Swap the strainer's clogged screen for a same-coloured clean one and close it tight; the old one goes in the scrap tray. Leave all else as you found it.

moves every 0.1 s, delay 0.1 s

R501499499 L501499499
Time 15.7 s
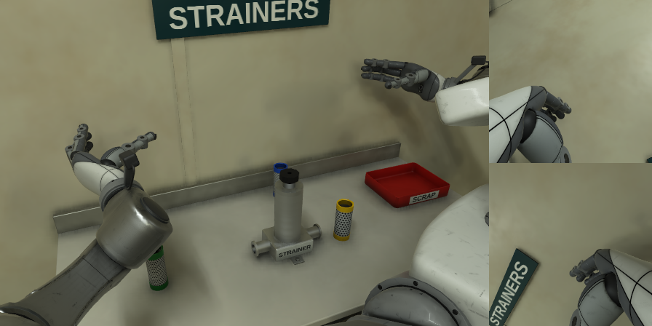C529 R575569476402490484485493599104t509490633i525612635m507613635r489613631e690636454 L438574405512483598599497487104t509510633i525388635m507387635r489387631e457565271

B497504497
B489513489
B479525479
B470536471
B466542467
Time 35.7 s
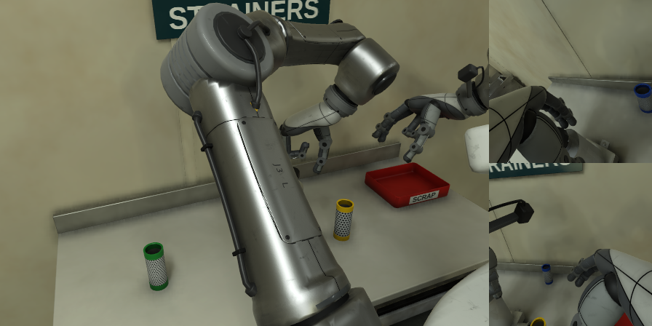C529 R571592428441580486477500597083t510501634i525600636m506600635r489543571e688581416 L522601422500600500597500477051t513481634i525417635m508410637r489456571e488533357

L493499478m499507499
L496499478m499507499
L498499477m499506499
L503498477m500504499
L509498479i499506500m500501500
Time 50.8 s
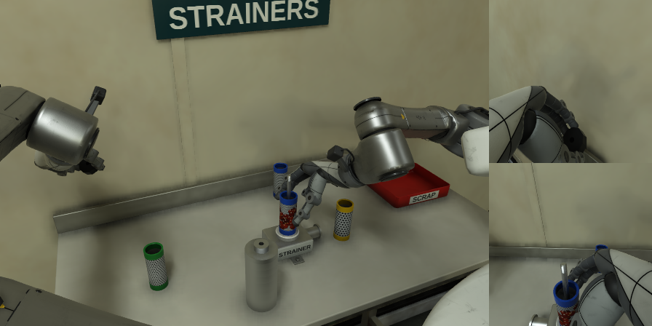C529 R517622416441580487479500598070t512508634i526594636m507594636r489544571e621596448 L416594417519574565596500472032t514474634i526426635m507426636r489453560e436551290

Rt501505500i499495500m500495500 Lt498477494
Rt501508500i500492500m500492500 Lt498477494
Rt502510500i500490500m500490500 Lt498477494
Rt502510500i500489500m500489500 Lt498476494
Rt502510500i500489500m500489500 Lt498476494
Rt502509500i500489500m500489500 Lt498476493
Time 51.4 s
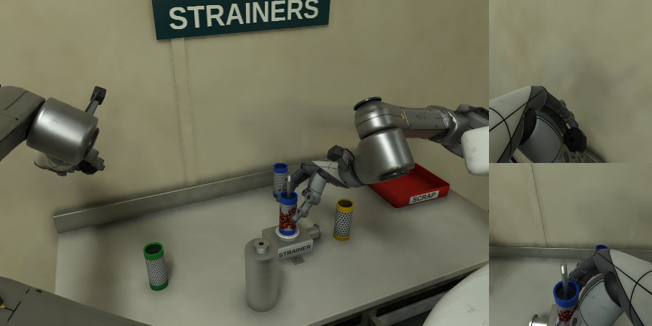C529 R517622416441580487478500598046t513519634i525582636m507582636r489544571e621595448 L416594417519574565596500472032t514474634i526426635m507426636r489453560e436551290

Rt501509500i500490500m500490500 Lt498476493
Rt501509501i500494500m500494500 Lt498476493
Rt500502499i500498499m500497498 Lt498477493
Rt501510497i499495498m500494497r500500498 Lt498477493
Rt501517494i499491497m499491496r500500497 Lt498477493
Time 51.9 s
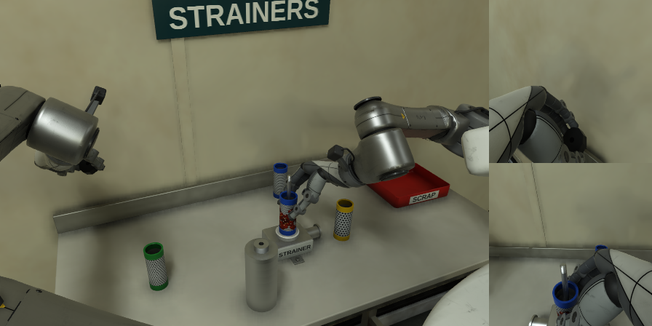C529 R517622416441580487479500598030t514526635i526571636m507572636r489544571e621595448 L417594417519574565596500472032t514474634i526426635m507426636r489453560e436551290

R501497499t502520494m499490496r500500497 Lt497477494
R501485499t502520494i499490497m499489496r500500497 Lt497477494
R502470499t502520495r500500497 Lt497477494
R502456499t501519495r500500497e498479498 Lt497476494
R501447499t501520495r500501497 Lt497476494
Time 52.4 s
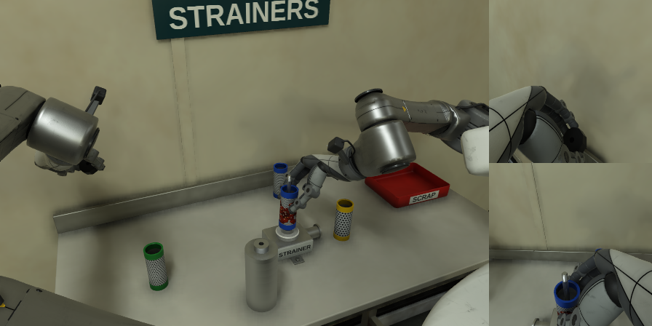C529 R517618416442580487478500598027t515527634i526570635m506572635r489544567e621592448 L416594417519574565596500472032t514474634i526426635m507426636r489453560e436551290

R501443500t501520495r500501497 Lt497476493
R502444500t501520495r500501497 Lt497476493
R504450502500501500500t501520495 Lt497476493
R509459505500503500500t501520495r500501498 Lt497476493
R521475513500507501500t501520495 Lt497476493
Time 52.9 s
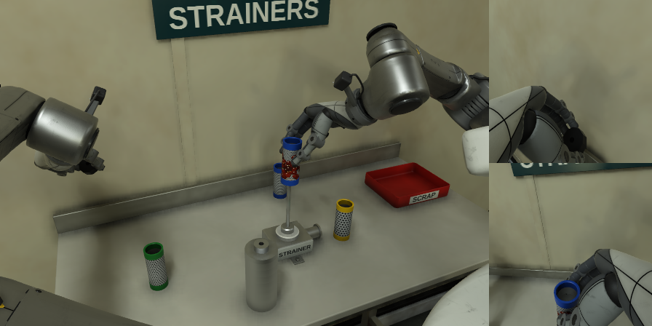C529 R518589416442580487479500598027t515527634i526570635m506572635r489545561e619576445 L416594416519574565596500472032t514474634i526426635m507426636r489453560e436551290

R533489522501510501500t501520495r500502499 Lt497477493
R542500528500512500500t501520495 Lt497477493
R545506531500514500500t501520495 Lt497477493
R545511531500514500500t501520495 Lt497477494
R544515530500513500500t501520494 Lt497477494
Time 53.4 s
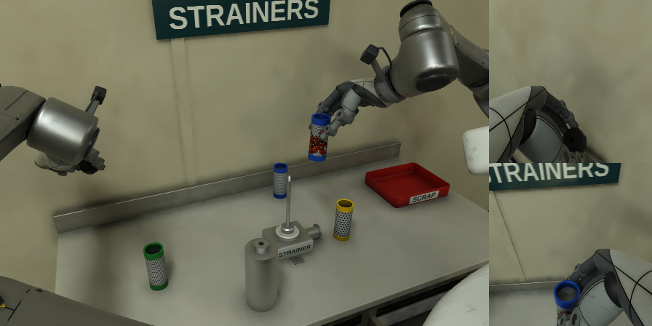C529 R535583428440580498497500600027t515527634i526570635m506572635r489547560e636573443 L417594417519574565596500472032t514474634i526426635m507427636r489453560e436551290

R544516530500512499500t501520494 Lt497477494
R544516530500512499500t501520495i498490498 Lt497476494
R544516531500512499500t501520495 Lt497476494
R544516530501513500500t501520494m500489496 Lt497476493
R544516530501513500500t501520494 Lt497476493
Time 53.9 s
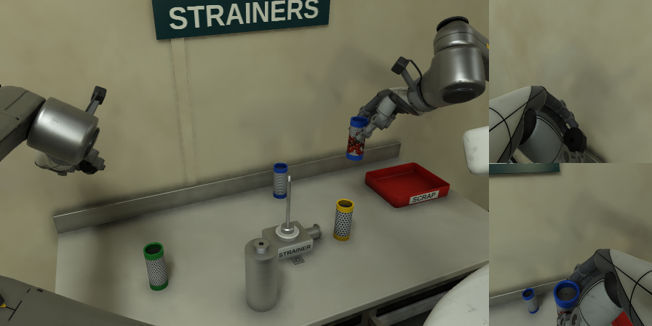C529 R556591441441580510517500598027t515527634i526570635m506572635r489547560e662578435 L417594417519574565596500472032t514474634i526426635m507427636r489453560e436551290

R544516530500512500500t501520495 Lt497476493
R544516530500512499500t501520495 Lt497477493
R543516530500513499500t501520495 Lt497477493
R542516530500513500500t501520495 Lt497477493
R541517529500512500500t501521495m500490497 Lt497477494
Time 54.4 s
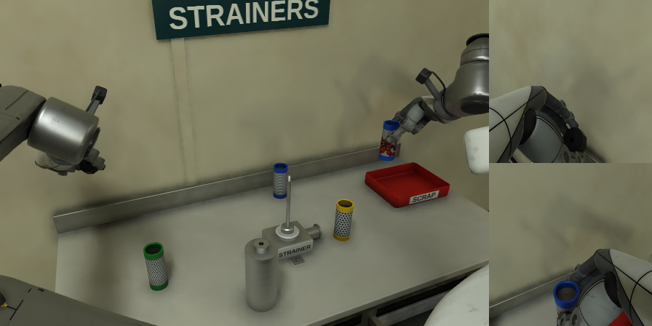C529 R582601459445580525541500591027t515527634i526570636m507571635r489547560e684579420 L417594417519574565596500472032t514474634i526426635m507427636r489453560e436551290

R538522526501511500500t501521494 Lt497477494
R533527522501509500500t501521494 Lt497477494
R523534515500506499500t501520494 Lt497477494
R513538508500504499500t501520494i498490497 Lt497477493
R505540503t501520495 Lt497476493
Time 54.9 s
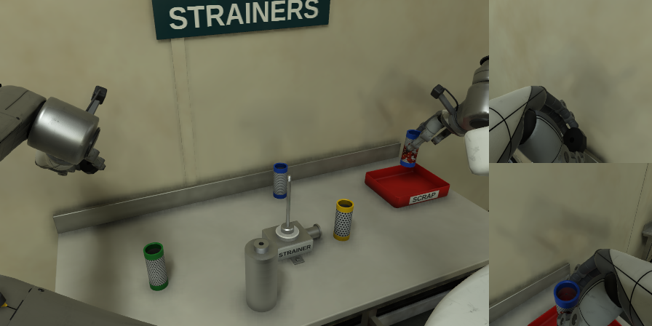C529 R601615471450580534556500583027t515527634i526570636m507572636r489547560e694575406 L417594417519574565596500472032t514475634i526427635m507427636r489453560e436551290

R502537500t501520495 Lt497476494
R501528499t501520495 Lt497477494
R500518499t501520494 Lt497477493m500511495
R500508499t501520494 Lt497477493
R500502499t501520494 Lt497476494m500511496
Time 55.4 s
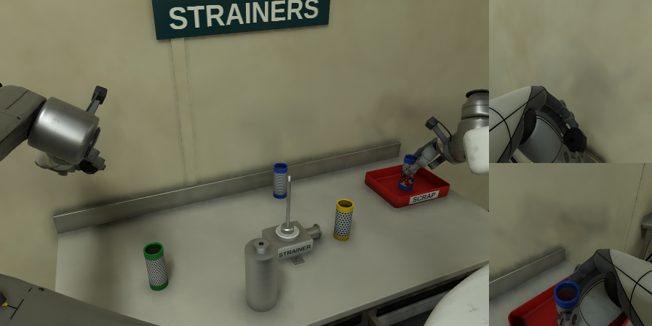C529 R603632472451580535557500582028t515527634i525570636m507571636r489547560e694579408 L417594417519574565596500472032t514475634i526427635m507427635r489453560e436551290

Rt501520495 Lt497477493
Rt501520495 Lt497477493
Rt501520495 Lt497477494
Rt501520494 Lt497477494
R500499498t501520494 Lt497477494
Rt501520494 Lt497477494
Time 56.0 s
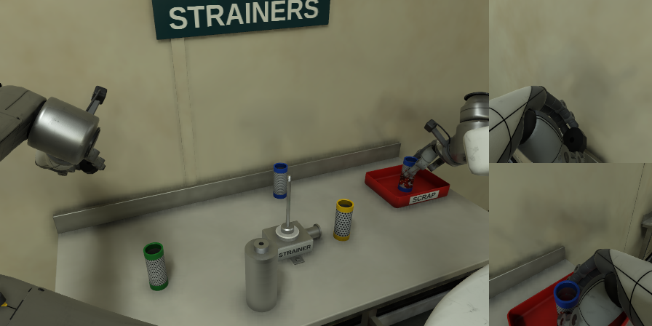C529 R603632472451580535557500582028t515527634i525570636m507571636r489547560e694580409 L417594417519574565596500472032t514475634i526427635m507426635r489453560e436551290

Rt501520495 Lt497477494
Rt501520495 Lt497477494
Rt501520495 Lt497476494
Rt501520495 Lt497476494
Rt500510498i499495499m500495499 Lt497477494
Rt500500499i500500501m500499500 Lt497477493
R501498499t500499500i500501500m500501500 Lt497477493
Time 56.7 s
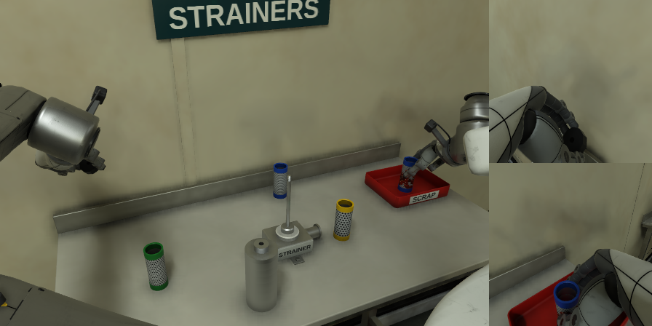C529 R602632472451580535557500582029t515526634i525570636m507572636r489547560e694580409 L417594417519574565596500472032t514475634i526427635m507426635r489453560e436551290

R501497499 Lt497477493
R502496498i500501499m500501499 Lt497477494
R502496498t500500499i500501500m500501500 Lt497477494
R506491495t499496500i500505500m500505500 Lt497477494
R512482492t499492500i500510500m500509500r500498505 Lt497477494
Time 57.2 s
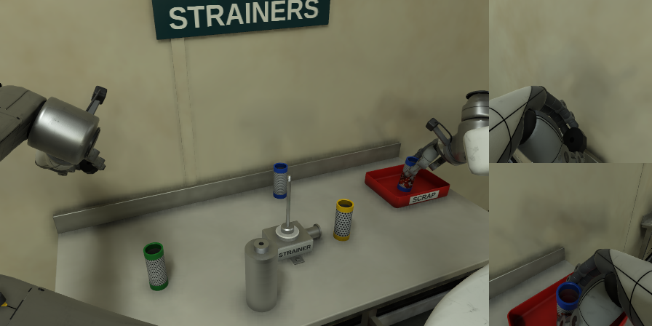C529 R603631471451580535557500582033t514524634i525572636m507574636r489547560e695579408 L417594417519574565596500472032t514475634i526427635m507426635r489453560e436551290

R514474489t498491500i500512499m500511499 Lt497477493
R512470487500499500500t498491500i500511499m500510499r500499506 Lt497477493
R501474489500497500500t499495500i500507500m500506500r500499506 Lt497477493
R485483492500495501500t500498500r500499505 Lt497477494
R468493496500493501500t500501500r500499504 Lt497477494
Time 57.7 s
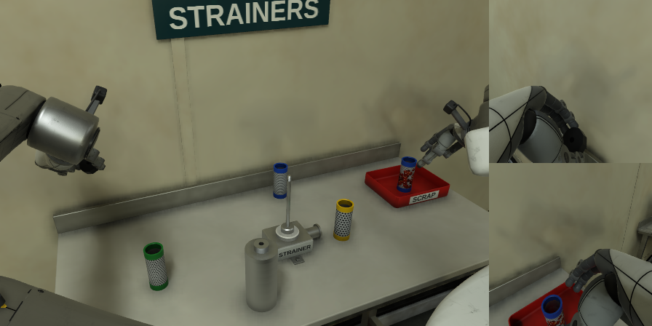C529 R606619466450580534555499583059t512513634i525588635m507588635r489544569e698570397 L417594416519574565596500472032t514474634i526427635m507426635r489453560e436551290

R456498498500491501500r500499502 Lt497477494
R449500499500490501500e470532548 Lt497477494
R447501498501489501500 Lt497477494
R447500497501489501500 Lt497477494
R447500497501489501500 Lt497477494
